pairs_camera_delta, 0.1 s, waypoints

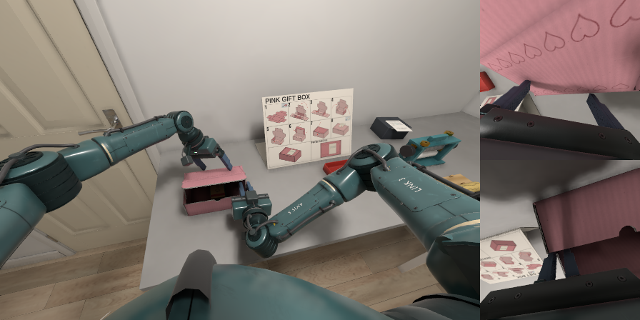R 16 89 592, -17 -49 86, -99 8 -15, 15. L -89 24 635, 40 63 66, -86 2 50, 110. Base. Head -11 43. Camera 556, 0 -73 -68

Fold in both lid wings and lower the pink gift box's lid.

R: position x=+0 y=+1 z=+0 rotation rx=-1.1 ry=+0.5 rz=-0.1 grip=+40 | L: position x=+3 y=+11 z=+5 rotation rx=-1.4 ry=+1.0 rz=-1.0 grip=+1 | base forward=+0 left=+0 turn_left=+0.0 | head pan=+0.2 tilt=-0.1
